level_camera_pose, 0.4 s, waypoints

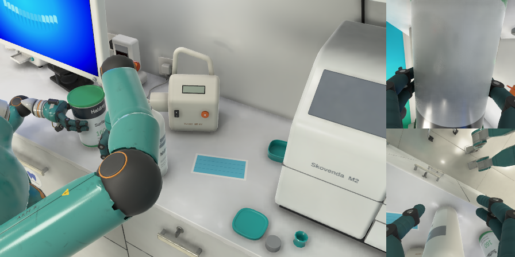R -155 605 630, -1 100 0, -100 -1 1, 83, tips 0 -51 145, 12 49 147, -12 49 147. L -335 697 917, 99 5 -14, 14 1 99, 98, tips 0 60 146, 12 -54 147, -12 -55 147. Camera 801, 0 63 77, 100 0 0
R461651408499600500400499501083t500500500i500500500m500500500 L416674479599505486514501599098t500500500i500500500m500500500

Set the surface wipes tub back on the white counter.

R489658394499600499401499485083 L409674494599505516484501599082t500463498i500527499m500528499
